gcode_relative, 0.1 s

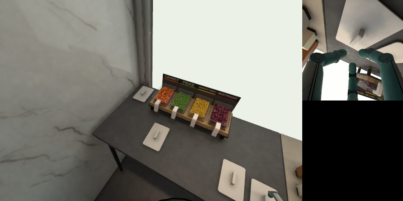R 444 -358 946, 66 -2 -75, 2 100 0, 30, tips 0 -24 152, 20 12 152, -20 12 153. Base. Camera 101 39 1663, 62 35 -71, 49 -87 0

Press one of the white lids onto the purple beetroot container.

G91 G1 X2.8 Y-0.2 Z-7.4 A0.0 B0.0 C0.0 S30.5
